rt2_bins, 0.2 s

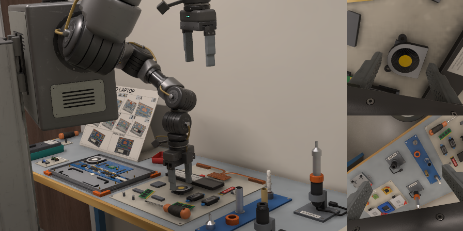R 369 -114 1291, 0 0 -100, 0 100 0, 110. L 442 236 837, 0 0 -100, 89 45 0, 70. Base. Camera -189 -1300 1457, 36 90 -23, 92 -39 -6

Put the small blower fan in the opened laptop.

0 128 128 128 128 128 128 0 128 129 122 128 128 128 93 128 128 128
